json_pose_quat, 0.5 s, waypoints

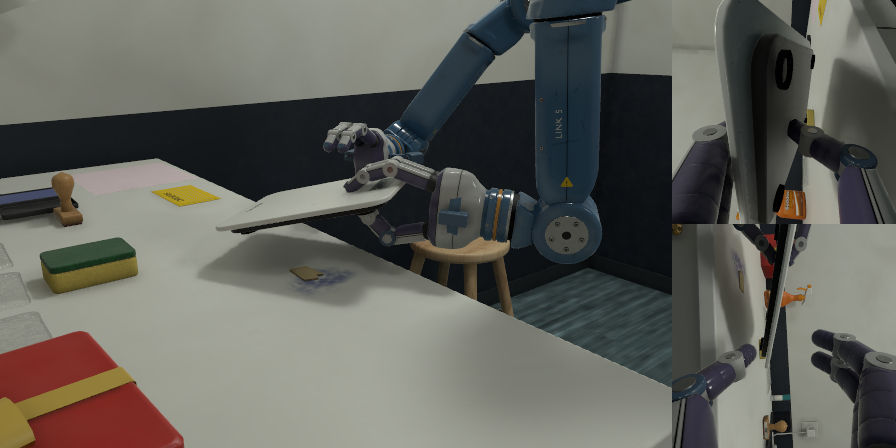R 695 77 81, 34 94 2, -1 -2 100, 51, tips 0 -35 145, 12 33 146, -12 33 146. L 644 225 81, 99 -15 6, 6 0 -100, 7, tips 0 10 143, 12 -14 147, -12 -14 147. Camera 555 913 269, 16 -94 -30, -99 -17 -1
{"right": {"position": [0.695, 0.077, 0.081], "rotation": [0.124, 0.120, 0.689, 0.704], "gripper": 0.051, "thumb": [0.000, -0.035, 0.145], "index": [0.012, 0.033, 0.146], "middle": [-0.012, 0.033, 0.146]}, "left": {"position": [0.644, 0.225, 0.081], "rotation": [0.475, -0.445, 0.522, -0.551], "gripper": 0.007, "thumb": [0.000, 0.010, 0.143], "index": [0.012, -0.014, 0.147], "middle": [-0.012, -0.014, 0.147]}}

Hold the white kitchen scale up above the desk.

{"right": {"position": [0.694, 0.077, 0.081], "gripper": 0.052, "index": [0.012, 0.034, 0.147], "middle": [-0.012, 0.034, 0.147]}, "left": {"position": [0.669, 0.161, 0.086], "rotation": [0.426, -0.390, 0.558, -0.596], "gripper": 0.000, "thumb": [0.000, -0.011, 0.133], "index": [0.012, 0.011, 0.134], "middle": [-0.012, 0.013, 0.132]}}
